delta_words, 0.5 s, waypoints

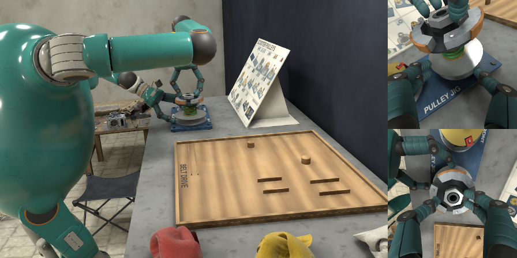R -43 313 1267, 1 100 0, 97 -1 23, 43, tips 0 -31 146, 12 29 146, -12 30 147. L -87 398 1295, 80 55 -25, -46 28 -84, 81, tips 0 50 145, 12 -48 147, -12 -48 147. Base. Camera 441, -2 34 94, 100 7 0

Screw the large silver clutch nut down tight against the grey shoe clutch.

R right 2 down 1 tipnear 1 ccw 53t500500500i500500500m500500500 L right 2 down 3 away 2 tipaway 1 ccw 1 close 3t500496500i500500500m500500500 B500500500
